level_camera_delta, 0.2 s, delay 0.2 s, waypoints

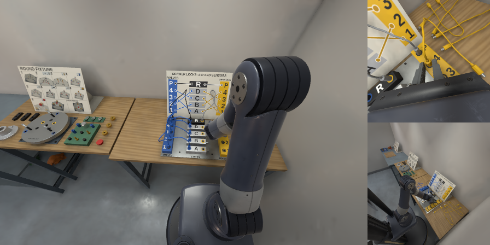R 221 604 452, 40 69 60, 84 -1 -55, 20. Base. Camera 662, 0 78 63, 100 0 0

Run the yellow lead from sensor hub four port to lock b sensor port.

R494460489500500500500 B500500500
